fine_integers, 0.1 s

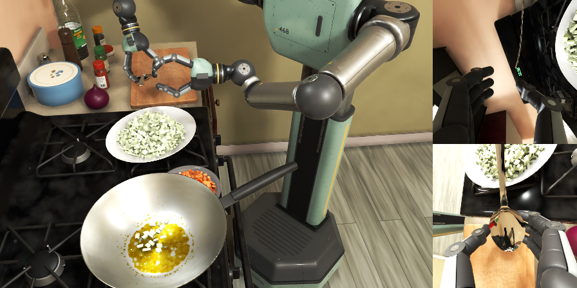R 417 -422 124, 17 50 -85, 82 -55 -15, 49, tips 0 -33 144, 23 29 146, 0 33 146, -23 29 145. L 508 -208 254, 76 -65 3, 30 30 -91, 40, tips 0 29 145, 23 -28 147, 0 -28 147, -23 -28 147. Camera 1086 569 840, -54 -52 -66, -69 72 -1
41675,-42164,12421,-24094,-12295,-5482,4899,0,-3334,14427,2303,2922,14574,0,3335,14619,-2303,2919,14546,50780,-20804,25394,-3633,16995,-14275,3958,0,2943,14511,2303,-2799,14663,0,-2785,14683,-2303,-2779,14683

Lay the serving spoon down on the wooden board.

38536,-45117,12292,-24455,-12554,-4783,3444,0,-781,13700,2303,1658,14289,0,1470,14225,-2303,1860,14330,50587,-20565,25940,-3645,16960,-14295,3985,0,2962,14505,2303,-2811,14656,0,-2797,14676,-2303,-2777,14676
